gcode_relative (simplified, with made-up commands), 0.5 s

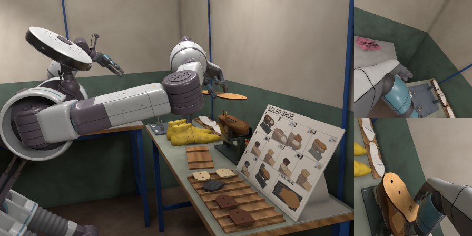R 801 98 300, 26 -43 -87, 85 53 -1, 38, tips 23 18 153, 22 98 154, 9 55 79. L 358 663 394, 76 -28 -58, -11 -94 31, 119, tips 21 14 152, 30 -130 154, 6 -130 154. Base. Camera 383 -1265 531, 15 96 -23, 98 -17 -6

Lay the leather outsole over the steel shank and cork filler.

T1 G91 G1 X40.5 Y-0.7 Z-48.6 A-0.6 B0.2 C-19.7 S22.8
